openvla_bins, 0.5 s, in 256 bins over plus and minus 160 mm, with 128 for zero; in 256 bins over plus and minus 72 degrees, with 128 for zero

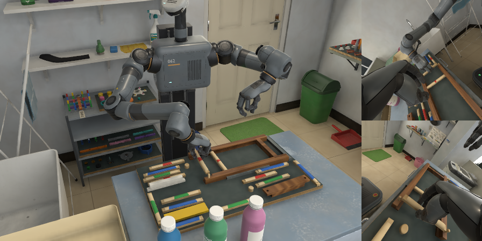R 72 145 1291, -2 81 58, 93 -20 32, 12, tips 16 34 123, 25 62 124, 6 62 124, -13 42 57. L 269 -39 1239, 2 86 51, 94 -19 29, 22, tips 17 -27 124, 25 -66 125, 6 -66 124, -13 -40 67. Base. Camera 1748, -2 -86 -52

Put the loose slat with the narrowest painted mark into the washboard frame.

128 144 134 126 127 127 0 128 128 128 128 128 128 128 128 128 128 128 128 128 128 128 128 128 128 58 128 128 128 128 128 128 128 128 128 128 128 128 128 128 128
